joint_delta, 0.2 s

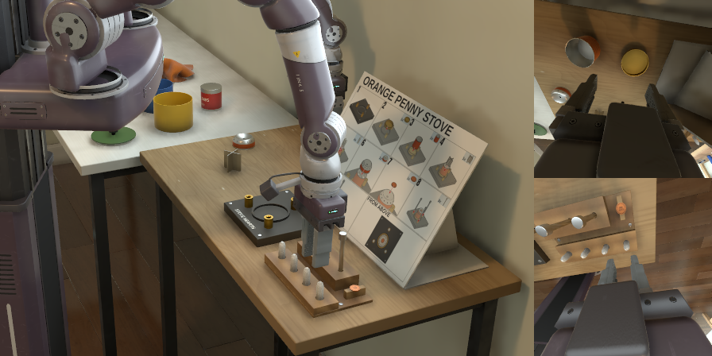R joints 13 56 17 91 1 17 -40, 449 -279 106, -2 1 -100, 43 -90 -2, 28. L joints 15 45 49 54 0 32 8, 489 300 109, -1 0 -100, 39 -92 0, 88. Torso joints 857. Base. Camera 379 -1568 877, -1 90 -44, 100 2 1

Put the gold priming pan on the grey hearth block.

R507540501464501486483500 L475591466436506499550500 B500500500
